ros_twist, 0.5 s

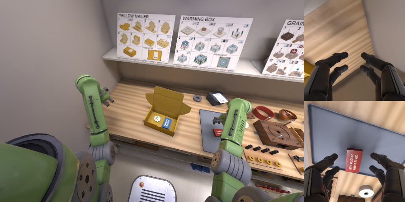R 516 -399 77, 2 -10 -99, 97 25 0, 80, tips 19 -48 147, 18 48 146, -18 48 147, -18 -48 146. L 513 389 240, 46 19 -87, 47 78 42, 30, tips 18 23 146, 18 -23 146, -18 -24 146, -18 23 147. Base. Head 10 48. Camera 111 14 735, 66 12 -75, 18 -98 0

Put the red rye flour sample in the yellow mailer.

right_twist: {linear: {x: 0.006, y: -0.065, z: -0.033}, angular: {x: -0.02, y: 0.00, z: -0.14}}
right_gripper: {position: 0.080}
right_thumb: {thumb_x: 0.000, thumb_y: 0.000, thumb_z: 0.000}
right_index: {index_x: 0.000, index_y: 0.000, index_z: 0.000}
right_middle: {middle_x: 0.000, middle_y: 0.000, middle_z: 0.000}
right_ring: {ring_x: 0.000, ring_y: 0.000, ring_z: 0.000}
left_twist: {linear: {x: 0.000, y: -0.002, z: 0.001}, angular: {x: 0.00, y: 0.00, z: 0.00}}
left_gripper: {position: 0.030}
left_thumb: {thumb_x: 0.000, thumb_y: 0.000, thumb_z: 0.000}
left_index: {index_x: 0.000, index_y: 0.000, index_z: 0.000}
left_middle: {middle_x: 0.000, middle_y: 0.000, middle_z: 0.000}
left_ring: {ring_x: 0.000, ring_y: 0.000, ring_z: 0.000}
cmd_vel: {linear: {x: 0.000, y: 0.000}, angular: {z: 0.000}}
head: {pan: 0.00, tilt: 0.00}
